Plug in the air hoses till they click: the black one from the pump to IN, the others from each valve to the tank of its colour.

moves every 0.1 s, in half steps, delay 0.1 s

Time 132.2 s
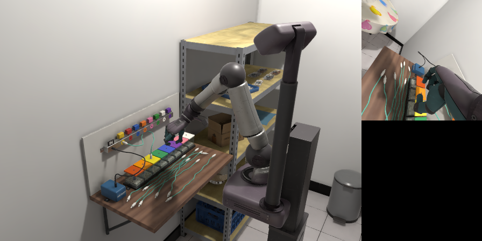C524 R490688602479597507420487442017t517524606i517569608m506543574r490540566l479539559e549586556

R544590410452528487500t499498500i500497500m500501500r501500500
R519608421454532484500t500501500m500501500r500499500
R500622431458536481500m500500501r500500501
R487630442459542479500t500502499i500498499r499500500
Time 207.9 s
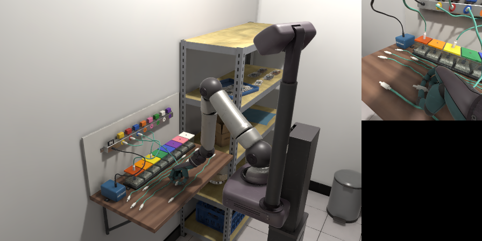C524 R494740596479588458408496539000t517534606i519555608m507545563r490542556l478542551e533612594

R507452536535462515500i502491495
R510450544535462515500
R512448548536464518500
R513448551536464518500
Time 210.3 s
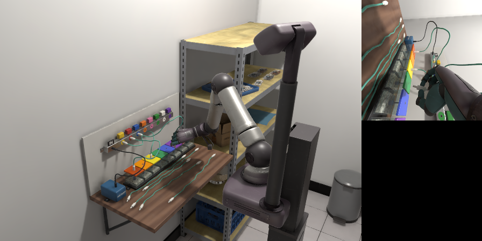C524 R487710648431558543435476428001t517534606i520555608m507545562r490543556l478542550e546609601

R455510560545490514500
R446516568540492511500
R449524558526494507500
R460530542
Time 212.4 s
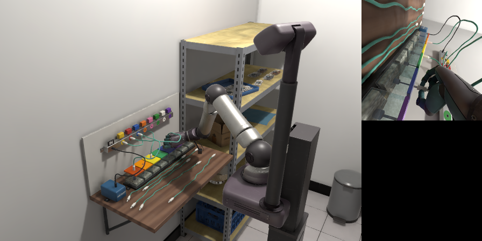C524 R475719662424541550441489420001t516534607i520555608m507545562r490543556l478542550e540626611

Rt503513493i502487492
Rt503514492i502486491
Rt503516492i502484490
Rt504517490i504483489
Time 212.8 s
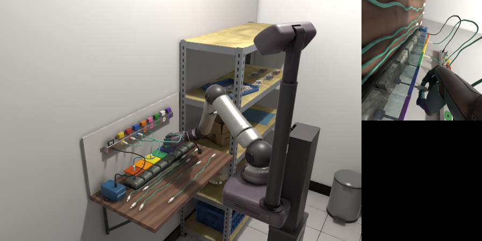C524 R475720662424541550441489420000t516535606i519555608m507545562r490543556l478542550e540626611

R504506497498500499500t504519489i504481487
R504506497496500503500t504521488i504480486
R505506498494500506500t504521487
R505510498494500506500
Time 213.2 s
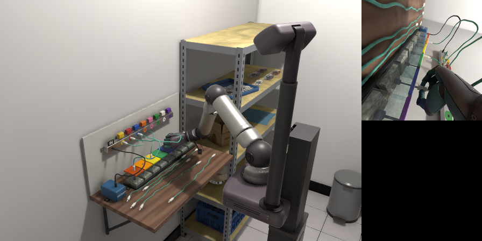C524 R475720662424541550442488420000t516535606i519555608m507545562r490543556l478542550e540626612

R507514499i504480485
R507518499
R507518499
R509522500
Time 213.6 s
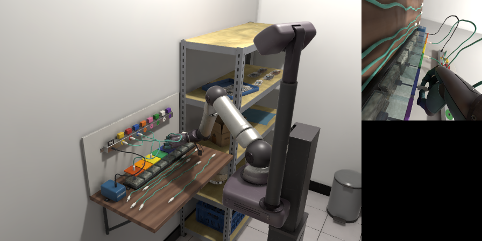C524 R475721662422540549442485420000t515535606i519555608m507545562r490543556l478542550e541628613

R509524500
hold
hold
hold
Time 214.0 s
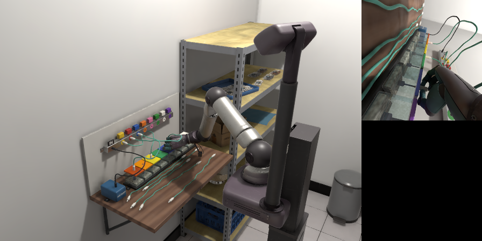C524 R475723662422540549442485420000t514536605i519555608m507545562r490543556l478542550e541630614

hold
hold
R507504499
R507496499
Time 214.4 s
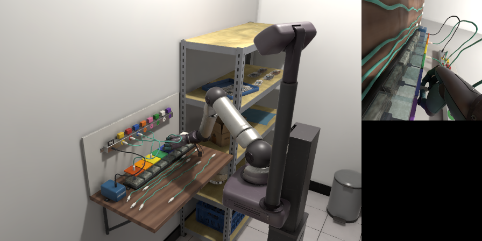C524 R475723662422540549442485420000t514536605i519555608m507545562r490543556l478542550e541630614

R509494500
hold
hold
hold
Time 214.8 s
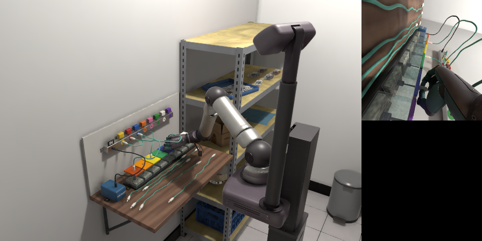C524 R476722662423540549442485420000t515536606i519555608m507545562r490543556l478542550e541629613

Rl500499501
R507498499t504515492i503485490m500499503r500499502
Rt503504497i501498496m500498507r500499504l501498505
Rt502496501i499507499m500500508r500498508l501497506
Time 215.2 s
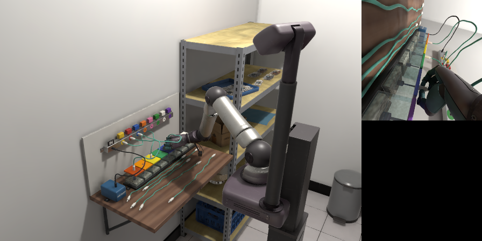C524 R476722662422540549442485420000t516535606i519555608m507544564r490542557l478541551e541629614

Rt502495501i499508499m500500509r500499505l501498507
Rt501494502i499507500l500499505
Rt500498500i499503500r500500502l500500504
Rl500500503
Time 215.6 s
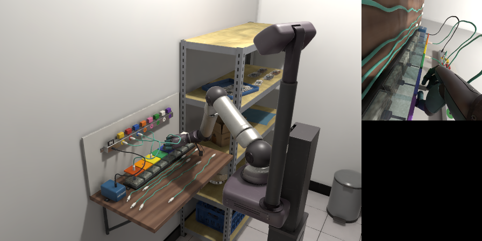C524 R477722663423540549442485420009t518530607i518564608m507544574r490541563l479539559e541629614

Ri500499500r500500502l500500503
Rr500500502
R501496498l500501501
R501486498506500497500i500499500
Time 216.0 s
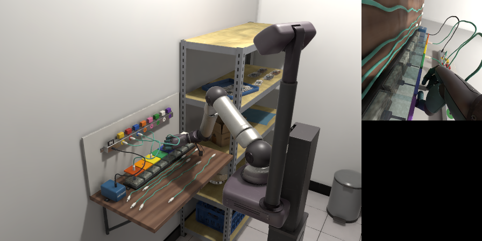C524 R476722663423540549442485420009t518530606i518564608m507544574r490541566l479539562e541629614

R499476497512500491500l500500499
R498466495519500487500l500500499
R498464495519500486500
R500472496l500500499
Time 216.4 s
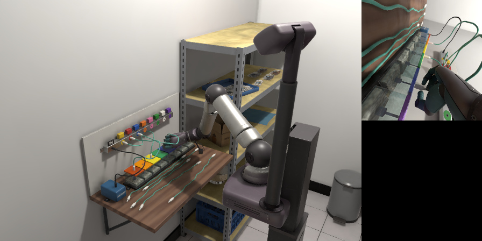C524 R476719662424540551441493419008t518531606i518563608m507544574r490541566l479539561e540626611

R499482497l500500499
Rl500500499
Rl500500499
hold
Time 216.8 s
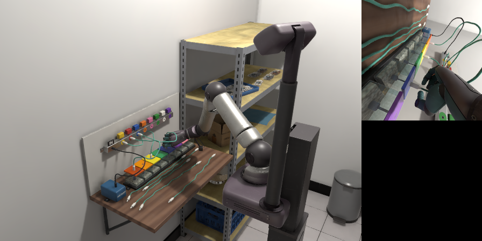C524 R476716662426540553441498419008t518531606i518563608m507544574r490541566l479539560e540621608

hold
R507496495t499489501i499512500
R512494491t497482508i497522511
R520488484497500496500t498479515i497526518
R525484480492502493500t501481515i499517514
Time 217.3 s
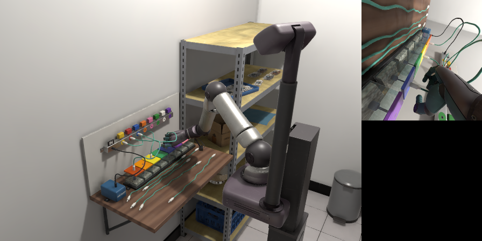C524 R477716662426540553441498419029t516518612i515580616m507544574r490541566l479539559e540621608

R527476476479506484500t501488509
R527470476466510474500i501501501
R523464479458512465500t500498501i500501500
R521458482456512459500t499499500
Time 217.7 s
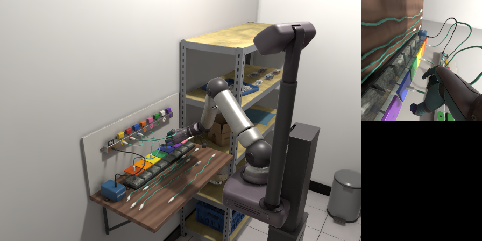C524 R481713659431552550439495421051t517503624i515592625m507544574r490541566l479539559e541616604

R519446483455512457500
R519432483457514453500t499499500
R517418482460514452500
R515408481464514450500
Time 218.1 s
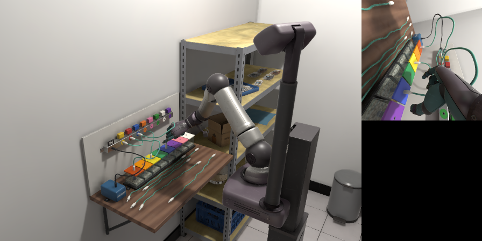C524 R484706656448576539433492427052t516501624i515592625m507544574r490541566l479539559e540608596

R513404482468512455500
R512404484474512460500
R513412485482508471500
R512424486
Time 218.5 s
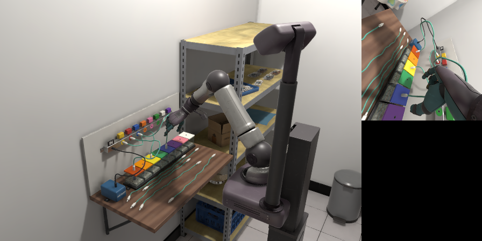C524 R487693653470591528427497432052t515501624i515592625m507544574r490541566l479539559e539602587

R510446490
hold
hold
hold
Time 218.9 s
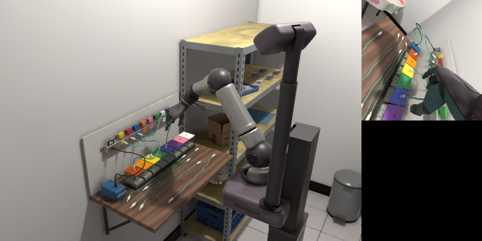C524 R488685651475593526426499433052t515501624i515592625m507544574r490541566l479539559e540599582

hold
R523500479t500503499i500495497
R546502455499502502500t500509494i500487484
R574504429490510501500t501513486i501487483
R593504412480520503500t500511484i501491487
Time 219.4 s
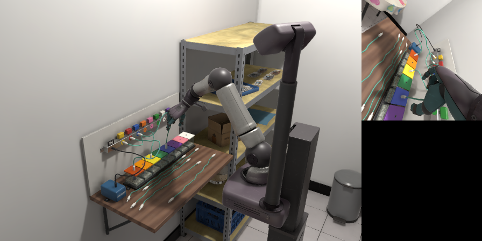C524 R490685649475593526426499433044t516505623i515584620m507544574r490541566l479539559e541597581

R603508402466532504500t501509488i502491496
R602514396457540503500t500510494i501490499
R592526389448546503500t501509498i501495500
R577538383444548501500t501509500i501495500
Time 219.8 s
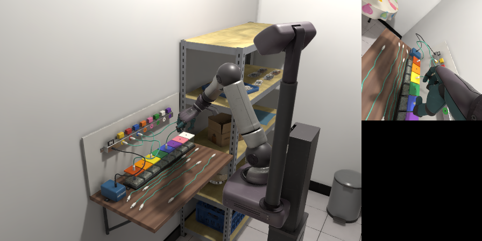C524 R505686635476596516418489444023t516519607i517571608m507544574r490541566l479539559e549590574

R553554376444550501500t500498499i500498499m500500499
R528570376446550497500t500503498i501491496m500500497r500500498l500500498
R501582379448550494500t500501500i500499500m499500500r499500500l500500501
R480592384451550493500l500500501
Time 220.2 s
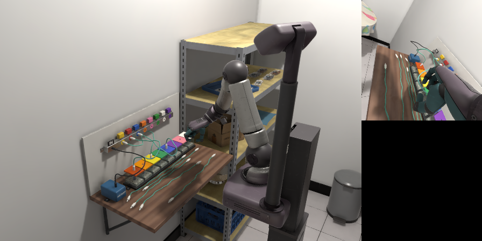C524 R514694617477597495407476472015t517524606i518565606m507544573r491540566l479539559e554587570

R464598388455550491500i500500501r500500501l500500501
R458600391457550490500t501507497i501492497m500500498r500500498l500500498
R455602392461550487500t500501500i499500501m501500500r501500500l501500500
R455602392464550487500i499503501m500500501r500500501
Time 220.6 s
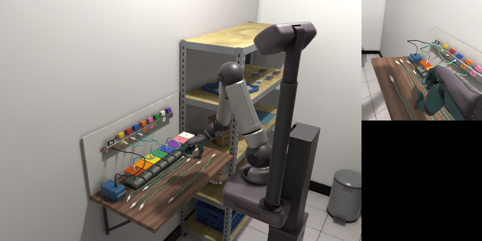C524 R510708599477594477403477503010t517528606i518563606m506544573r490540566l478539559e549590571

R455602392468552484500i499505502r500500501l500500501
R453602396469552482500e402558495
R454596406471552482500
R454588422475550484500
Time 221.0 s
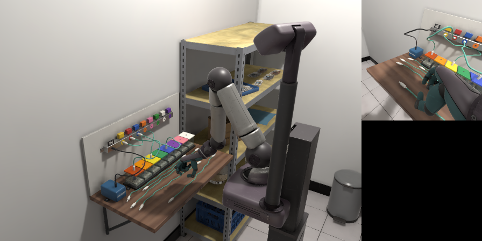C524 R502723582476591466406488532012t517528606i517566608m506544574r490540566l479539560e537596573

R456574448484540488500
R460560473491526492500
R471540491
hold
